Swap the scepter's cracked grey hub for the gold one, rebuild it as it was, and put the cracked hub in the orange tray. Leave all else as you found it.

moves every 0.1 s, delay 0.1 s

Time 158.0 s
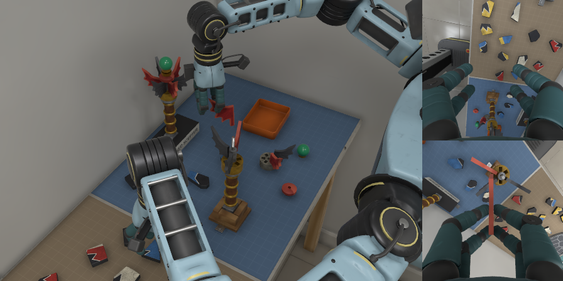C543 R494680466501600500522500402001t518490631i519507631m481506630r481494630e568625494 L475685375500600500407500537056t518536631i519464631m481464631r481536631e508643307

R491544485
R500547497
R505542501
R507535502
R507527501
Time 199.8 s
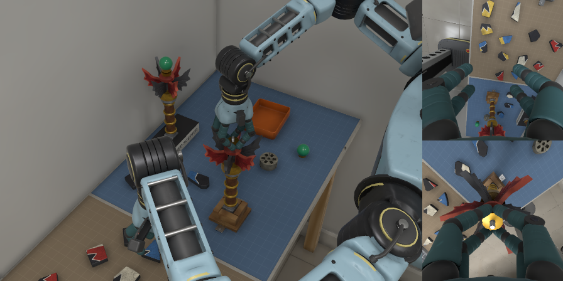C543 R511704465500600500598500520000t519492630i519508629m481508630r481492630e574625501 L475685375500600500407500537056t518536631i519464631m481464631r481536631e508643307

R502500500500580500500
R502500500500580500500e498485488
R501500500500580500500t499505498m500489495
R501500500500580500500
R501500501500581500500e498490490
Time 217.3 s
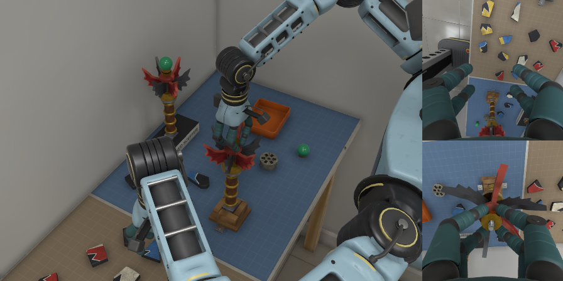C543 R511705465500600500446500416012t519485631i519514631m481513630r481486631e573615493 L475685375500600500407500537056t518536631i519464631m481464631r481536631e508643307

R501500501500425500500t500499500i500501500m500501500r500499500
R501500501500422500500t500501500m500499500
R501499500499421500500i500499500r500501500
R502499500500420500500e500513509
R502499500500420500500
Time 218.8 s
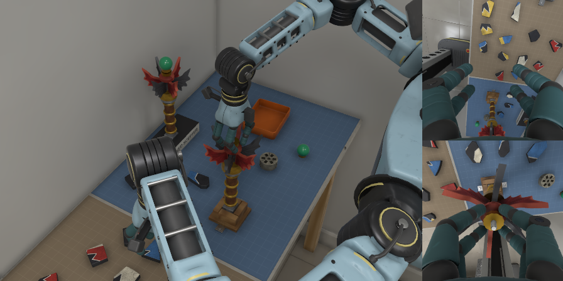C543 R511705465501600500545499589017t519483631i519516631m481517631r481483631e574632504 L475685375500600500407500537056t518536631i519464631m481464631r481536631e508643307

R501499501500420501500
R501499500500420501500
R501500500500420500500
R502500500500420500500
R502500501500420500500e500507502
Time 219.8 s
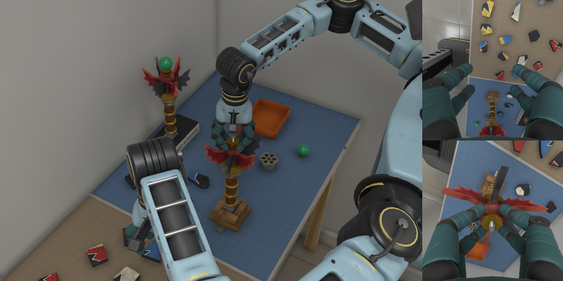C543 R511705465500600500400500498017t519483631i519516631m481517631r481483631e575637506 L475685375500600500407500537056t518536631i519464631m481464631r481536631e508643307

hold
hold
hold
hold
Rt500505500i500495500m500495500r500504500
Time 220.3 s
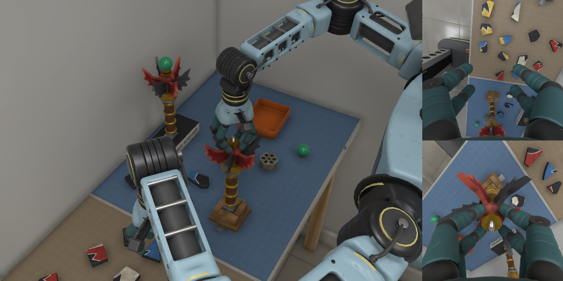C543 R511705465500600500404500471017t519483631i519516631m481517631r481483631e575638506 L475685375500600500407500537056t518536631i519464631m481464631r481536631e508643307

R501499501500502500500
R501499501500503500500t500505500i500495500r500504500
R501499501500503500500t500505500i500495500m500495500r500505500
R502500500500503500500t500505500i500495500m500495500r500505500
R502500500500504500500t500501500i500495500m500495500r500505500
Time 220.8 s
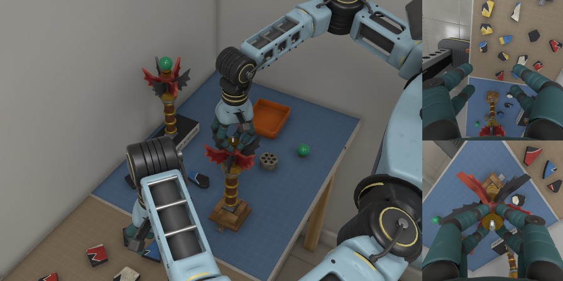C543 R511705465500600500404500473005t519489631i519511631m481511631r481488631e575638506 L475685375500600500407500537056t518536631i519464631m481464631r481536631e508643307

R502500500500505500500t500499500i500494500m500501500r500505500
R501500500500510500500r500506499
R501500501500529500500r500507499e499495498
R501500501500551500500t500505498i500494497m500492497r500505497
R501500501500567500500t500508497i500490494m500487495r500510495
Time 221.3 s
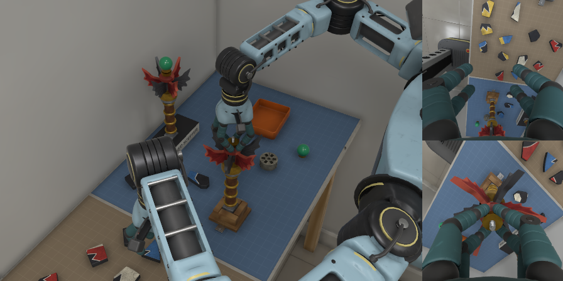C543 R511705465500600500400500492003t519489632i519508632m481512632r481491632e574638506 L475685375500600500407500537056t518536631i519464631m481464631r481536631e508643307

R502500500500575501500t500510496i500486493m500484494r500514493
R502500500500578501500i500487493m500486494r500514494e500493498
R502499500500579501500r500513494
R502499500500579500500t499506497i500490495m500489495r500511495
R501499500500579500500t499504499i500493497m500492497r500508497
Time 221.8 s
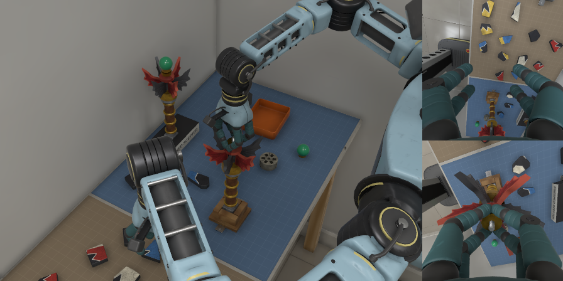C543 R511705465500600501440500580000t519492630i519505631m481508631r481492631e574635505 L475685375500600500407500537056t518536631i519464631m481464631r481536631e508643307

R501499500500579500500e499491496
R501500500500580501500
R502500500500580501500
R502500500500580501500t499505498i500491496m500490496r500510496
R502500501500579500500t499506497i500490495m500489495r500511495e499490495
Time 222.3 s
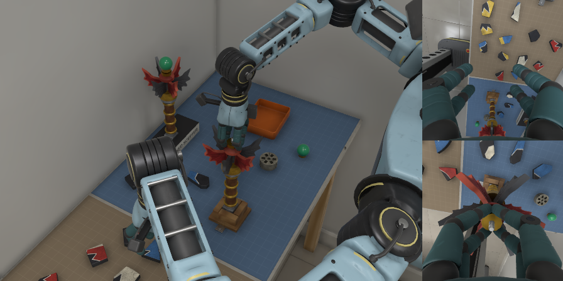C543 R511705465500600500542500591000t519492631i519506631m481508631r481491631e574632504 L475685375500600500407500537056t518536631i519464631m481464631r481536631e508643307

R501500501500579500500t499507496i500488494m500487494r500513494
R501500501500580500500t499505498i500492496m500491496r500509496
R501500500500580500500
R501500500500580500500
R502500500500579500500e498488492
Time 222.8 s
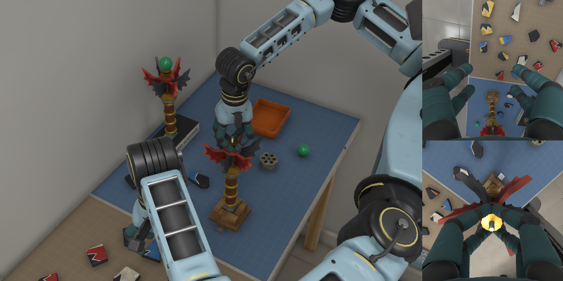C543 R511705465500600500600500507000t519492631i519506631m481508631r481492631e574628502 L475685375500600500407500537056t518536631i519464631m481464631r481536631e508643307

R502500501500579500500
R502500501500579500500
R501500501500580500500
R501500500500580500500
R501500500500580500500e498485488
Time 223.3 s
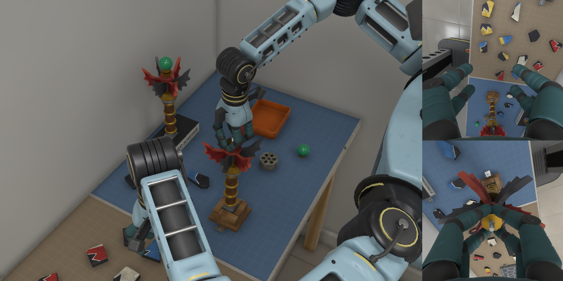C543 R511705465500600500554500416000t519492631i519506631m481508631r481492631e574623500 L475685375500600500407500537056t518536631i519464631m481464631r481536631e508643307

R502500500500579500500
R501500500500579500500
R501500501500575500500
R501500501500556500500
hold
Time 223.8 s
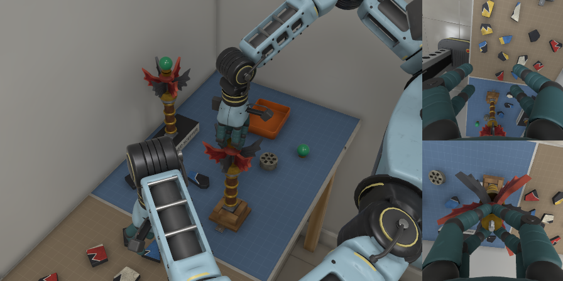C543 R511705465500600500453500412000t519492631i519506631m481508631r481491631e573617495 L475685375500600500407500537056t518536631i519464631m481464631r481536631e508643307

R502500501
R502500501499505500500
hold
hold
hold
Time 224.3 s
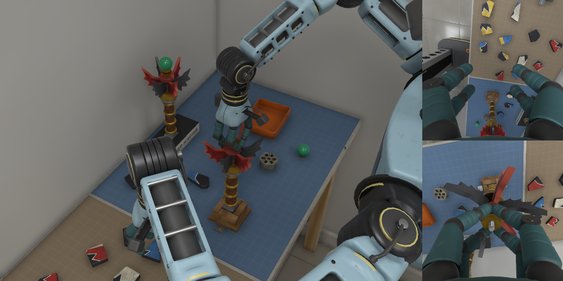C543 R511705465500600500437500422000t519492631i519506631m481508631r481491631e573616493 L475685375500600500407500537056t518536631i519464631m481464631r481536631e508643307

hold
R501500500500499500500t499503498i500493497m500493497r500508497
R501500500500498500500t499499499i500500499m500499498r500501498
R501500500500495500500t499493500i500508500m500506500r500495500
R501500500500489500500t499492501i500511501m500508500r500493500
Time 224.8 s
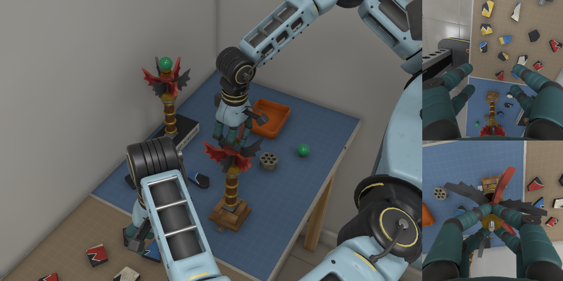C543 R511705465500600500438500422000t519491630i519506630m481509631r481490631e573616494 L475685375500600500407500537056t518536631i519464631m481464631r481536631e508643307

R502499501500470500500t500492501i500511501m500508500r500493500
R502499501500449500500t500495500i500509500m500505500r500493500
R502500501500433500500t500498500i500503500m500502500r500497500
R501500500500425500500t500501500i500499500r500499500
R501500500500422500500t500501500i500498500r500501500
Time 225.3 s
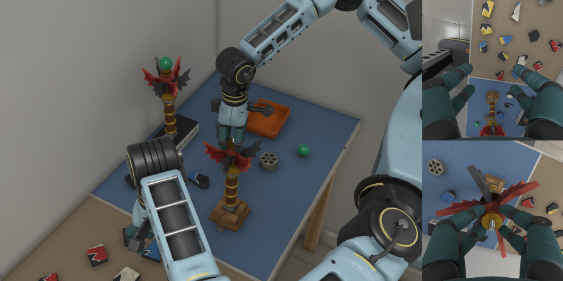C543 R511705465500600500488500401020t519482631i519518631m481517631r481482631e574618496 L475685375500600500407500537056t518536631i519464631m481464631r481536631e508643307

R501499500500421500500i500499500e500514509
R502500501500420500500
R502500501500420500500
R502500500499420500500
R502500500499420500500e500512506
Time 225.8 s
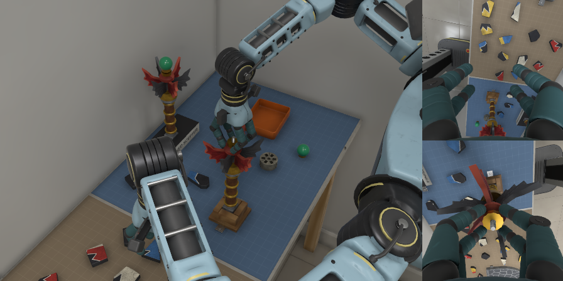C543 R511705465501600500582500442018t519483631i519517631m481517631r481483631e574624500 L475685375500600500407500537056t518536631i519464631m481464631r481536631e508643307

R501499501499420501500
R501499500500420501500
R501499500500420501500
R502500500500420500500
R502500501500420500500e500510504
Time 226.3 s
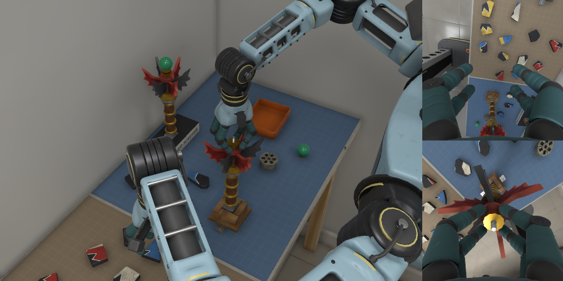C543 R510705465500600500589500545018t519483631i519517631m481517631r481483631e574629503 L475685375500600500407500537056t518536631i519464631m481464631r481536631e508643307

R502500501500420500500
R501499501500420500500
R502500500500420500500
R502499500500420500500e500508503
R502500500499420500500
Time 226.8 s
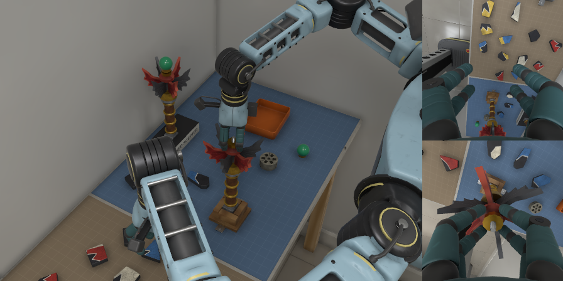C543 R511705465500600501502499600018t519483631i519517631m481517631r481483631e574633504 L475685375500600500407500537056t518536631i519464631m481464631r481536631e508643307

R501499500499420500500
R501500501500420500500
R501500500500420500500e501506502
R502500501500420500500
R502499500500420500500
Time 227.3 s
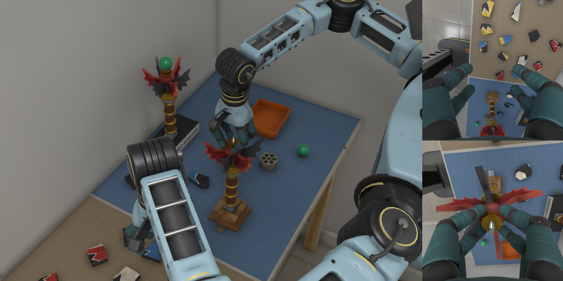C543 R510705465500600500413500549018t519483631i519517631m481517631r481483631e574636505 L475685375500600500407500537056t518536631i519464631m481464631r481536631e508643307

R502499500500424500500
R502500500500444500500
hold
hold
hold
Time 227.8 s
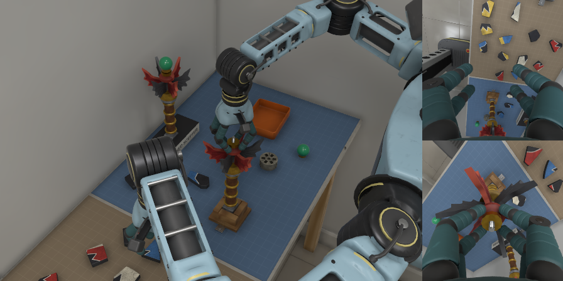C543 R511705465500600500404500471018t519483631i519517631m481517631r481483631e574638506 L475685375500600500407500537056t518536631i519464631m481464631r481536631e508643307

hold
hold
Rt500505500i500495500m500496500r500505500
R501499501499502500500
R501499501499503500500t500505500i500495500m500496500
R501499501500503500500t500505500i500495500m500496500r500505500
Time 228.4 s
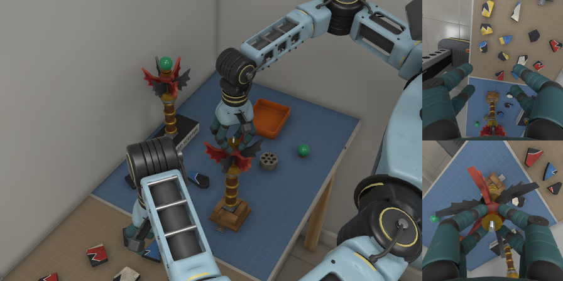C543 R511705465500600500405500470011t519487631i519514631m481515631r481486631e574638506 L475685375500600500407500537056t518536631i519464631m481464631r481536631e508643307

R502500500500503500500t500505500i500495500m500496500r500505500
R502500500500503500500t500499500i500500499m500496500r500499500
R502500500500505500500t500502499i500496498m500496499r500504498
R501500501500511500500t500505497i500491496m500492496r500509496
R501500501500530500500t500508497i500489496m500491496r500512495e499495498
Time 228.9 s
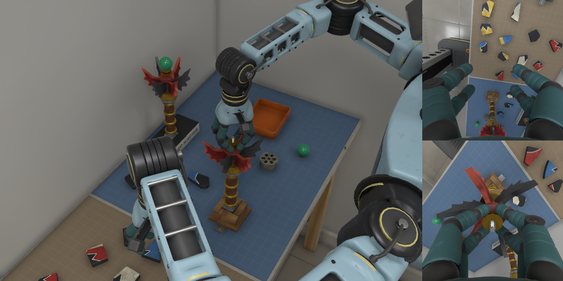C543 R511705465500600500403500476005t519489631i519510631m481511631r481488631e574639506 L475685375500600500407500537056t518536631i519464631m481464631r481536631e508643307

R501499500500551500500t500506498i500492497m500492497r500509497
R501499500500567501500
R501499500500575501500t500504498i500493497m500493497r500509496
R502499500500578500500t500505498i500491496m500491496r500510496
R502499500500579500500t500506497i500490495m500490495r500511495e499492497
